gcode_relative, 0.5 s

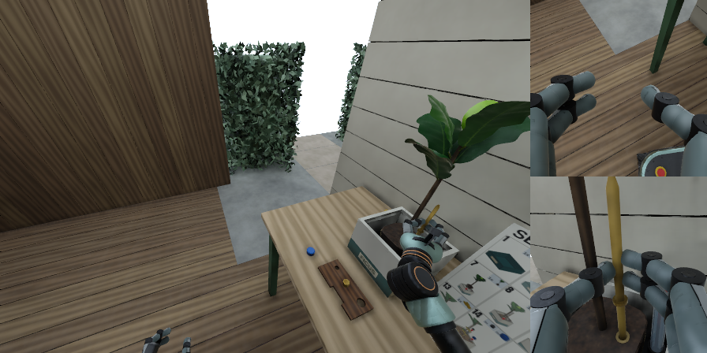R 529 -487 1056, 74 -67 -2, -67 -74 -1, 4, tips 0 -11 145, 12 10 146, -12 10 147. L 307 243 844, 78 -6 -63, -17 -98 -11, 42, tips 0 30 146, 12 -29 147, -12 -29 146. Base. Head 0 35. Camera 138 0 1504, 82 0 -57, 0 -100 0

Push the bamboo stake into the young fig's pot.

T1 G91 G1 X0.3 Y0.5 Z-8.4 A0.0 B0.0 C0.0 S2.5
T1 M100 (thumb) 0.0 -20.2 10.1
T1 M100 (index) 0.0 15.8 7.8
T1 M100 (middle) 0.0 16.8 7.8
T2 G91 G1 X0.0 Y0.0 Z0.0 A0.0 B0.0 C0.0 S42.1
